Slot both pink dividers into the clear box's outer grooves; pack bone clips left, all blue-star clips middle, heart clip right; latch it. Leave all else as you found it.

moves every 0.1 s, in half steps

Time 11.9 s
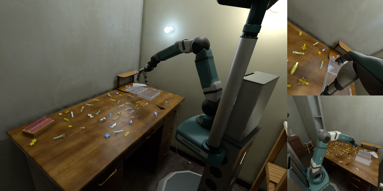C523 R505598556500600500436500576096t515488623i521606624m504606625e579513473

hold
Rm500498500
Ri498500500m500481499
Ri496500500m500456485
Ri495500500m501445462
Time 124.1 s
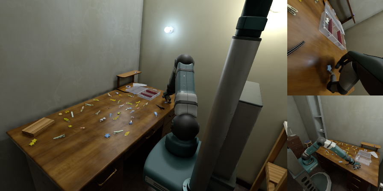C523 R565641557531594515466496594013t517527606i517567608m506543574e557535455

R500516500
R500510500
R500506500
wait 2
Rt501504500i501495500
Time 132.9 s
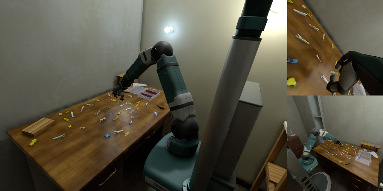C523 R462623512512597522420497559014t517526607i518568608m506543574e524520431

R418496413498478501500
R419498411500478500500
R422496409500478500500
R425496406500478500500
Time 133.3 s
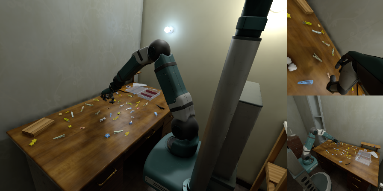C523 R446622495508597523411497546014t517526607i518568608m506543574e519518424

R430496402498478501500
R436498400498478501500
R440496396500478500500
R445496395500478500500
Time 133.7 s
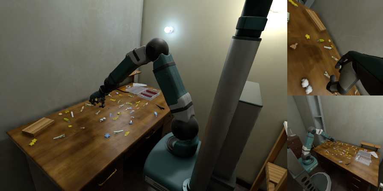C523 R434621475505597525405497531014t517526607i518568608m506543574e516516417

R449496391499478498500
R453496390498478501500
R457496387498478501500
R461496386500478500500
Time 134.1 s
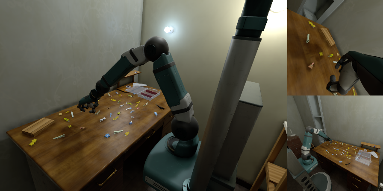C523 R425620453501597525401497516014t517526607i518568608m506543574e515514409

R465496385500476500500
R470496384500476500500
R475496382499478498500
R483498381497478500500
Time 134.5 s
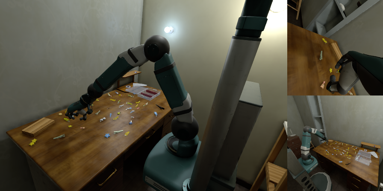C523 R419620430497597524400497500014t517526607i518568608m506543574e515513402

R488496381498476501500
R493496380500476500500
R497496379500476500500
R500496379498476501500
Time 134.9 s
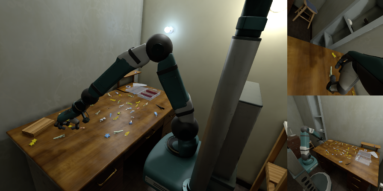C523 R418619407492597524402497483014t517526607i518568608m506543574e516511395

R505496380498476501500
R511496380499476498500
R518496379499476498500
R525496381500476500500
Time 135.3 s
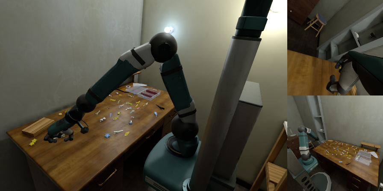C523 R421618383489597522406497466014t517526607i518568608m506543574e519510389

R529496383500476500500
R533496385500474500500
R539496385499474498500
R543496387497476500500
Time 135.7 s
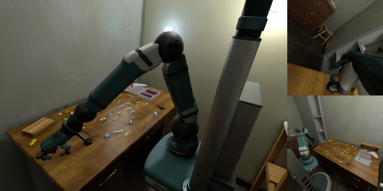C523 R428617361485597520414497450014t517526607i518568608m506543574e523509383

R550496389497476500500
R555496392500474500500
R560496394500474500500
R565496397500474500500
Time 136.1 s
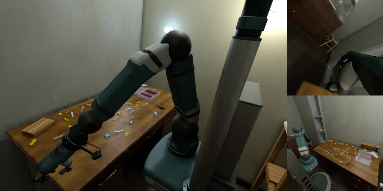C523 R438617340481597517424497435014t517526607i518568608m506543574e528507379

R570494401499474498500
R573494404499474498500
R574494405499474498500
R574496408500474500500
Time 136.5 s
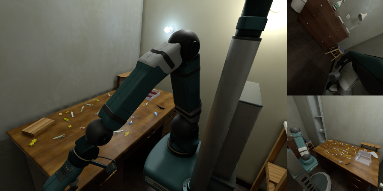C523 R452615321479597513437497422014t517526607i518568608m506543574e533506377

R566498423500478500500
R550498442500484500500
R530498467499490498500
hold
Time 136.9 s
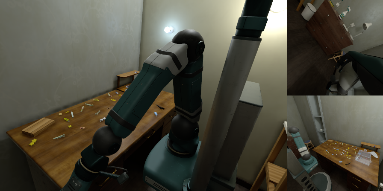C523 R461615312478597511446497416014t517526607i518568608m506543574e536506375

R503500495
hold
hold
B498500495
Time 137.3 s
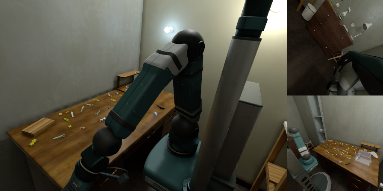C523 R461615311478597511446497416014t517526607i518568608m506543574e536506375

B495500487
B490500476
R500500503 B486500466
B482501456
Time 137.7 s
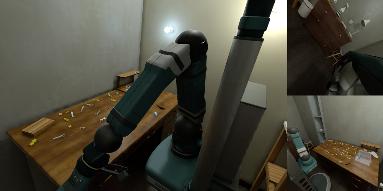C523 R460615317479597512440497420014t517526607i518568608m506543574e538506375

R500500503500500500500 B479501448
B476501440
B473502434
B470502427
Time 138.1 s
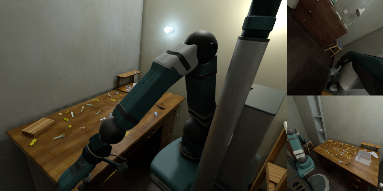C523 R458615331481597516427497432014t517526607i518568608m506543574e545506374

B468502423
B467503420
B466503415
B465503414
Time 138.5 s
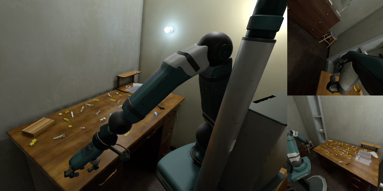C523 R460615349486597520413497451014t517526607i518568608m506543574e555506370

B465503415
B465503415
R500500503 B466503417
B467503421
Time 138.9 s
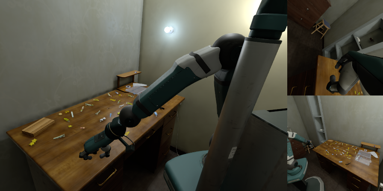C523 R466615366491597523404497473014t517526607i518568608m506543574e563506364

B469503425
B471502431
B474502438
R500500500 B477502445
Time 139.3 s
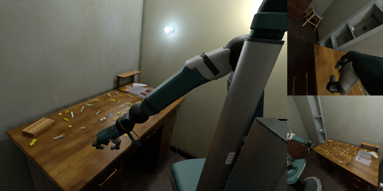C523 R474615378495597524400497493014t517526607i518568608m506543574e569506358

B481502452
R500500500 B484501461
B488501470
R499498498 B492501479
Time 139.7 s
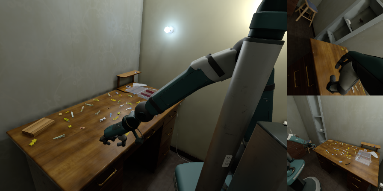C523 R479615384498597524400497503014t517526607i518568608m506543574e572506353

B496501489
B501501494
R500500500 B508501494
B517501488
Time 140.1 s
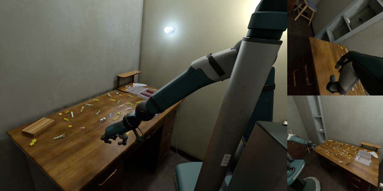C523 R480615386498597524400497504014t517526607i518568608m506543574e573506354

B525500481
B533500473
B540499468
R501500502 B547499465
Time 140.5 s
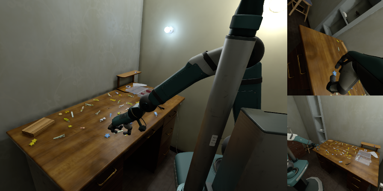C523 R484615407500597524401497510014t517526607i518568608m506543574e574506367

B552498460
B558498458
B564497455
B568496453
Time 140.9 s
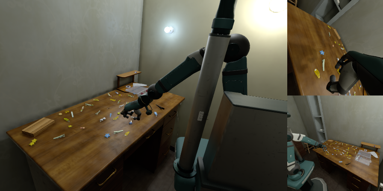C523 R495615443502597524402497521014t517526607i518568608m506543574e580506392

B571496451
B574496451
B576496452
B577495450
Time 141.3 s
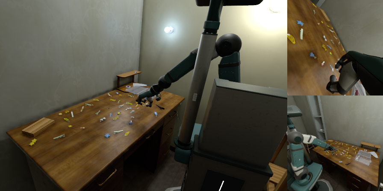C523 R511615481505597524405497533014t517526607i518568608m506543574e591506423

B577495451
B576495453
B574496456
B571496459
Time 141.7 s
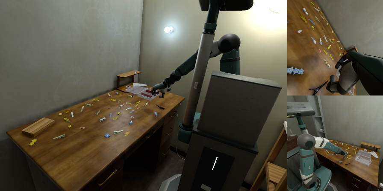C523 R539615526509597523412497547014t517526607i518568608m506543574e607506453

B568496460
B563497462
B558497466
B553498469
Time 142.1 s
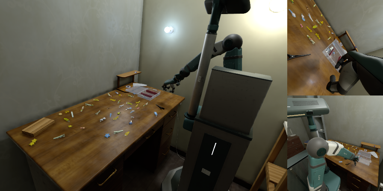C523 R563615556511597522418497557014t517526607i518568608m506543574e623506477

B547498472
R500500500 B540498477
B532498481
R499500498 B525499487
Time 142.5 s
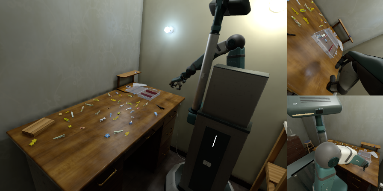C523 R580615573513597521422497562014t517526607i518568608m506543574e635506491

B517499493
B509499496
B502499501
B500499510
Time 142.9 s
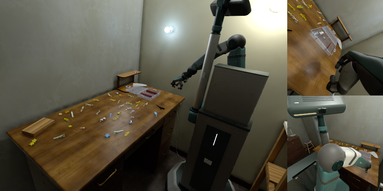C523 R582615576513597521422497562014t517526607i518568608m506543574e638506495

B501499522
R500500500 B503499535
B503499548
R499500498 B503499559
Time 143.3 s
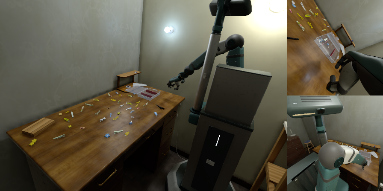C523 R571615569510597522415497553014t517526607i518568608m506543574e636506495

R499498498 B504499567
B505499573
R500500500 B505499580
R499500498 B505499584
